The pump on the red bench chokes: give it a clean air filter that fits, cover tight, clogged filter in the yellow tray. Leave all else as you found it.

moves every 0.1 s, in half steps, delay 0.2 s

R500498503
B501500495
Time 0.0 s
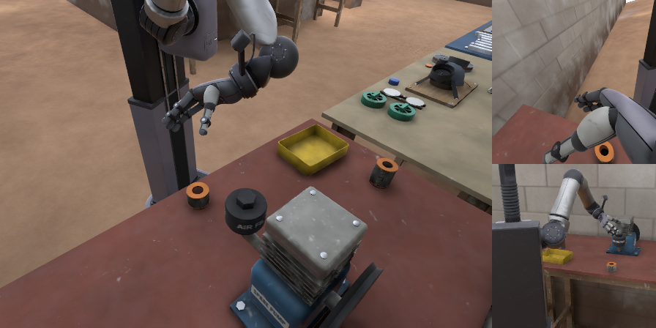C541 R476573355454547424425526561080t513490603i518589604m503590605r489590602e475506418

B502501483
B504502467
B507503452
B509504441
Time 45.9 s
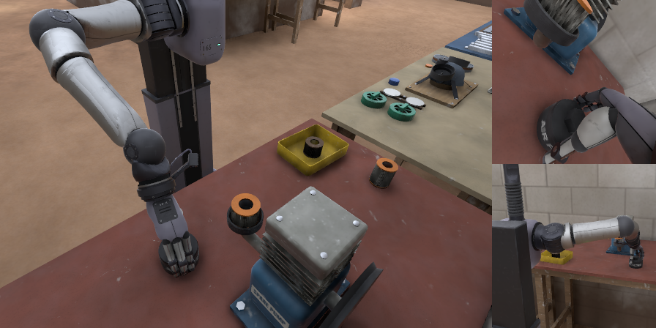C541 R474625327500600500547500412080t512489603i518588605m503590605r489590602e412550394

hold
Rt500505501i500495500m500494500r500495500
hold
Rt500506501i500496500m500494500r500495500
Rt500507501i500504499m500494501r500495500
R500498503t500502500m500494500r500495500
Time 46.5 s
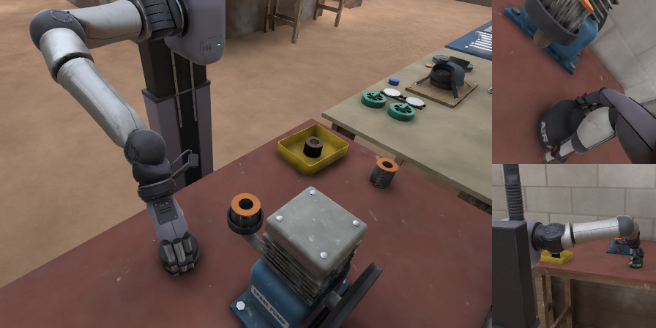C541 R474625327500600500547500412077t513493604i518582606m503584605r489585602e412550394

Rm500495500r500495500
Rt500509502i500498501m500498500
Rt501529501i499486503m501494500r500499500
Rt502546495i499476503m501489500
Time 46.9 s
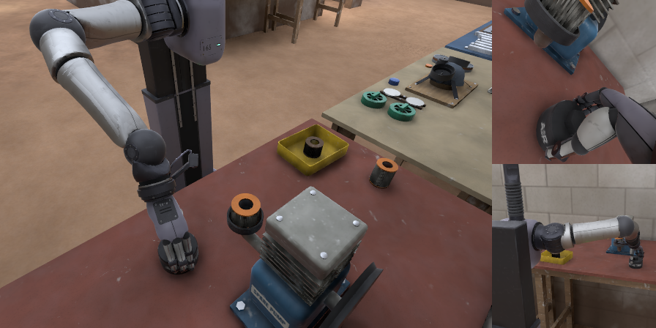C541 R474625327500600500547500412075t513495604i518586605m503580605r490580602e412550394

Rt502547492i499475502m501483499
R502482501r500492500
R502456501t502544492m500482499
R502418501r500492500
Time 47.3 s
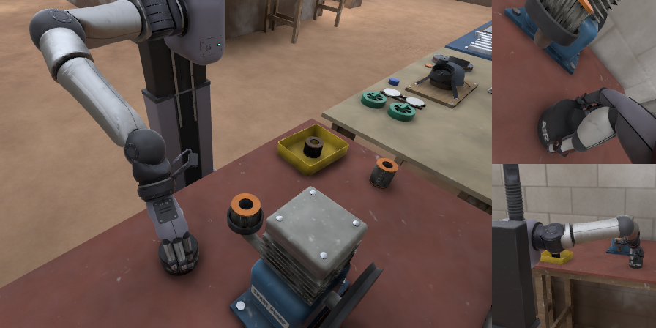C541 R474625327500600500547500412068t513502606i518582606m503582605r489580602e412550394

R500382503r501497500
R500356503r501499500
R500342503
R511346506500496500500t501544491r501496501
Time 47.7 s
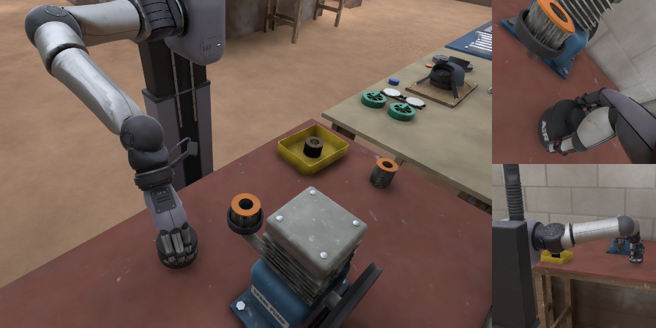C541 R474612327500600500546500411068t513501606i518582606m502582605r489578602e408548396

R530364511500492500500
R560396517500484500500m502482498r501494501
R591436523499478502500r501492500
R616468527499472502500
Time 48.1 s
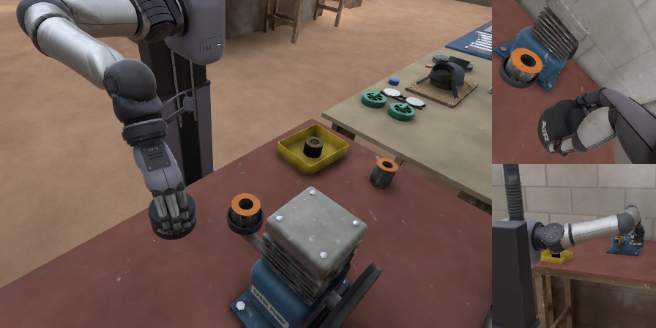C541 R476590327501600500549500413068t513501605i518582606m502582605r489579602e408542397

R629490530500470500500
R625504529500472500500t500544492r501496500
R607516525500476500500
R576518519500482500500
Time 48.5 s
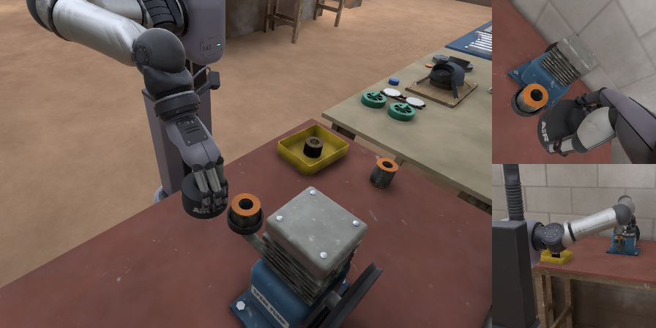C541 R493584331500600500561500420068t513501605i518582607m503582605r489578602e420537394

R543512513
R519504508
R506500505
hold
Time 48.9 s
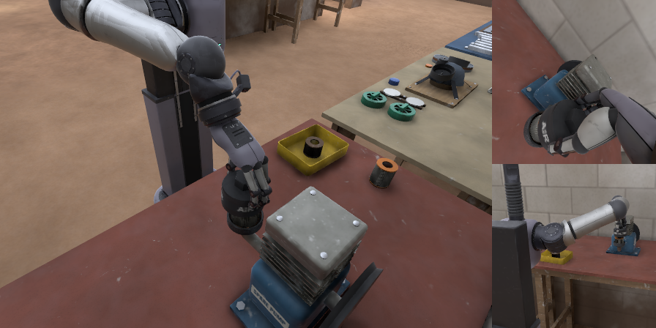C541 R505587334499600500568500427068t512501605i518582607m503582605r490578602e427536392

hold
hold
R502518504
R503538502
R503552502
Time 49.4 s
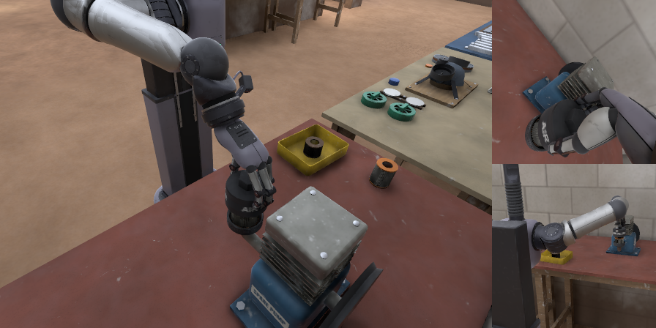C541 R505587334500600500568500427068t512501605i518582607m503582605r490578602e427536392

R502552501
R500542503
R500532503
R500520503500508497500t502544492m500482499r500495500
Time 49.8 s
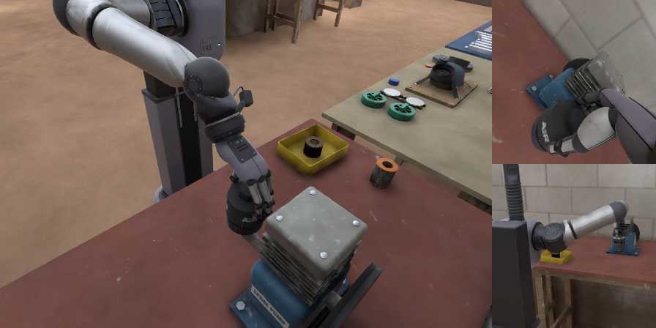C541 R506595334500600500568500427068t512501605i518582607m503582605r490578602e428538392

R500510503498522499500
R504506501500554500500t504547491m500486499r500499500
R506506499502584501500e546474503
R505506497502608501500
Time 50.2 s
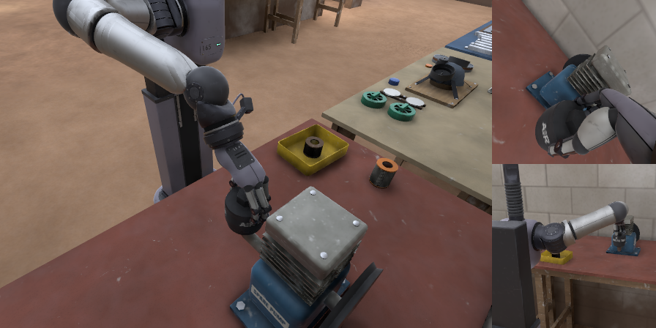C541 R505597334501600500560499420068t511500605i518581607m503581605r489578602e429538392

R504506495500620500500t505546492m501485499r501495500
R505506494499624502500
R502506494499622502500
R502506494500608500500i499476501m501484499r501497501
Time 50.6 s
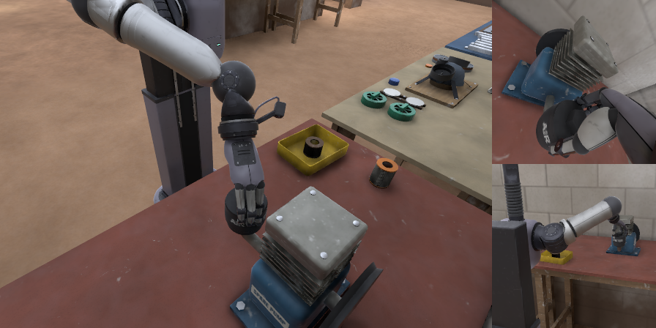C541 R506597333501600500505500400068t511501605i518581607m503582605r489579602e440533393

R502506497500590500500
R501506498500560500500
Rr500493500
hold
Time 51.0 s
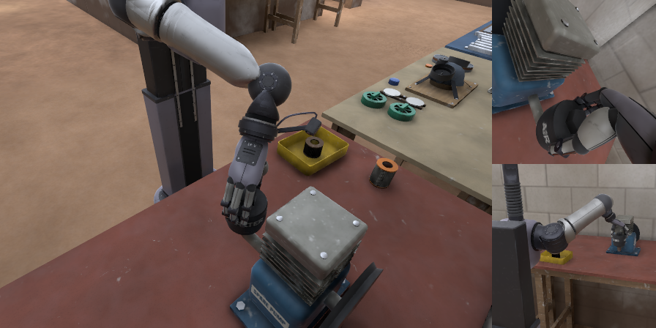C541 R506597332501600499456500410068t511501605i518581607m503582605r489579602e454534394

hold
Ri498477501r501497500
hold
Rt503535497i499483502m501488500r501498500
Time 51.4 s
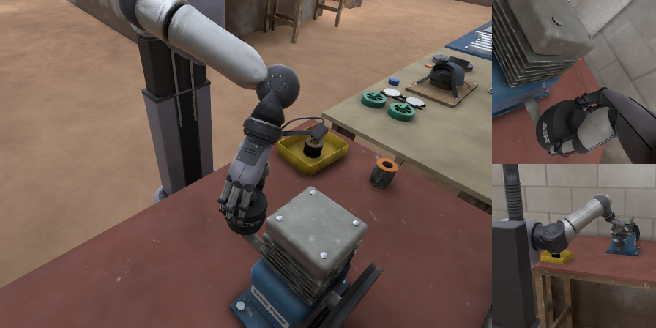C541 R506597332501600499450500413069t511500605i518582607m503582605r489579602e456535394

Rt501512501i500494501m500496500r500499500
Rt500499500i501500500m500501500r499500500
R502502501t500498500i500501500m500502500r500502500
R503496502499500502500t500498500i500502499m500503500r500503500
R502472504484500510500t500498500m500504500r500505500
R500448503467500520500t501494499i500503499m500506500r500509500
R493434499448500531500t502493498i499506498
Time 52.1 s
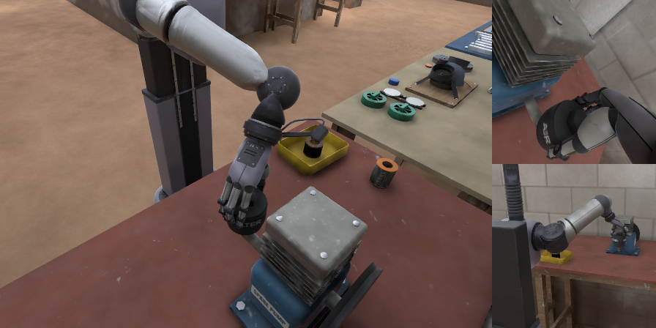C541 R506597332500600499450499413075t511496605i518584606m503584605r489581602e456534394

R483438492440500534500t502495499r501505500
R483470489451500527500m501501500
R489504491468500518500i500503499
R505518491
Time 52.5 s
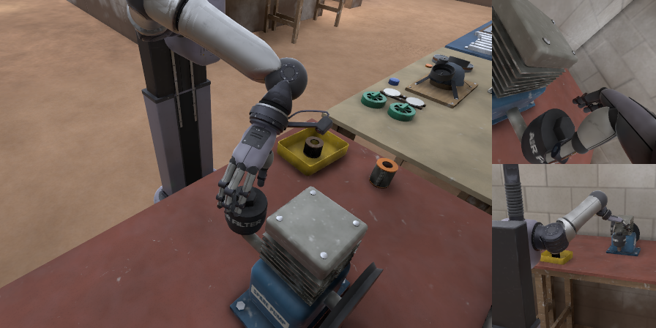C541 R504589331485595474452470417080t513490603i517586605m503590605r489590602e459529398

R520516488
R527512473
R524512453
R510512439
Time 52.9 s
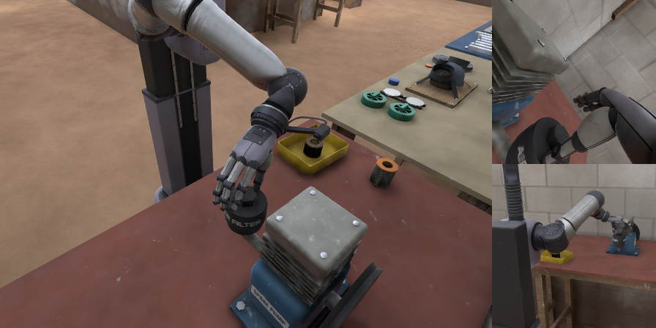C541 R504589328481592465454460421080t510489603i517588605m504590605r490590602e463531398

R489512433t504501501
R464512442t504503501
R446512455t503505502
R433512478
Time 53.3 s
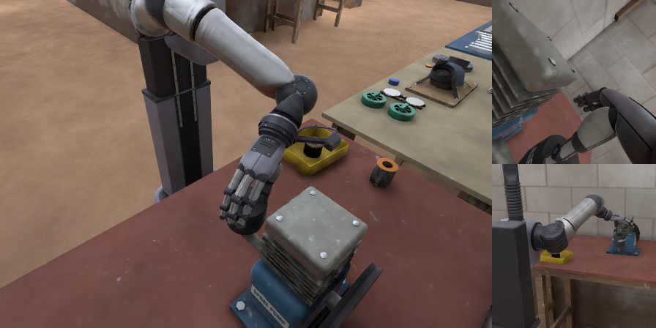C541 R506589320481592465454461420080t512485601i517588604m504590605r490590602e466537397

R428512502t498509504
R432514528t495508503
R446514549t492505501
R471514563t492502500
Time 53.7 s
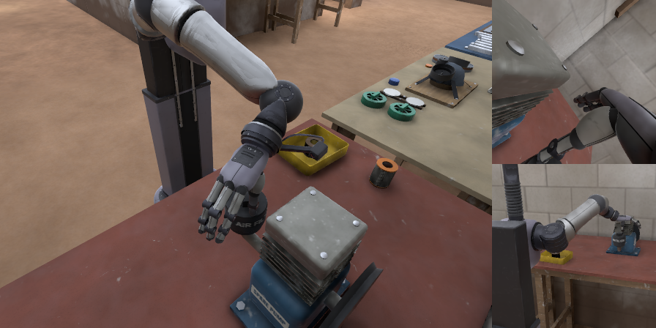C541 R497589317481592465454460421080t519491604i517588604m504590605r490590602e458533395

R495514568t492499499
R522514566t492495498
R544514554t494492497
R560512534t495490497
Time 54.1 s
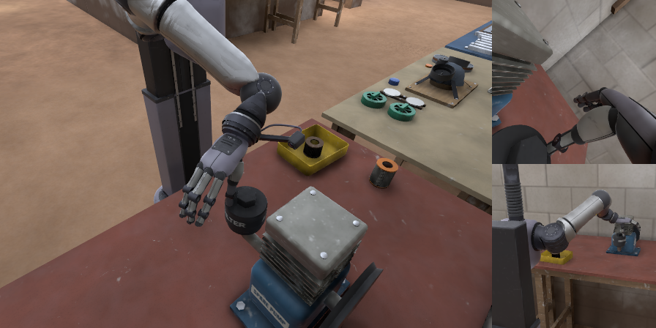C541 R492589325481592464454460421078t513499606i517588604m504590605r490590602e452528396

R569514513t497488496
R565514488t500487496
R559514467t503486496
R542512449t505487496
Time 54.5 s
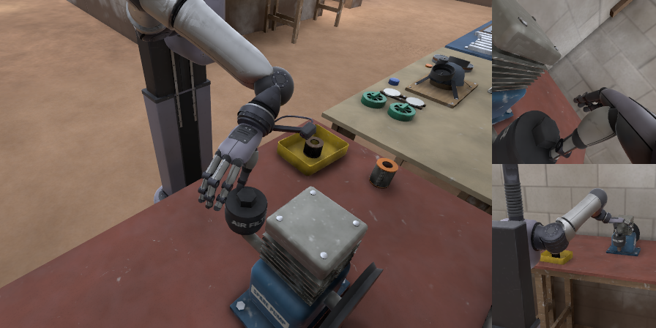C541 R500589330481591465454460421080t506496604i517588604m504590605r490590602e460529398

R522512439t508488496
R496512436t510491497
R473512441t512495499
R453510456t513500501
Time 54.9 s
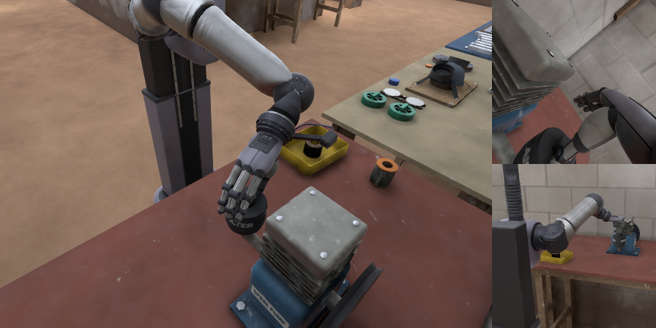C541 R506590323480592465454460420080t504484600i517588604m504590605r490590602e466536397

R437508474t511505503
R431510497t508509504
R433512521t503510504
R446514544t496510504
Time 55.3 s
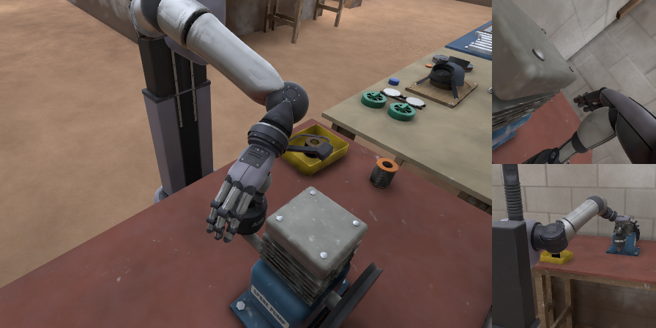C541 R500590316481592465454460420080t520477597i517588604m504590605r490590602e461535396

R462516562t490507503
R490516571t487502502
R517514572t486498501
R543514559t488494499
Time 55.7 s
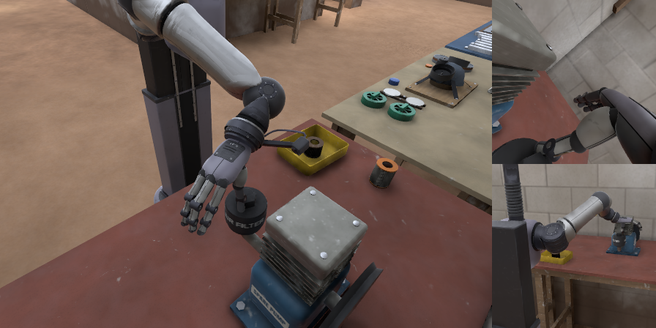C541 R492590322482592465453460421080t525494603i517588604m504590605r490590602e452529396

R558514540t489491498
R560514521t490488497
R555514507t493486496
R539514502t497486495
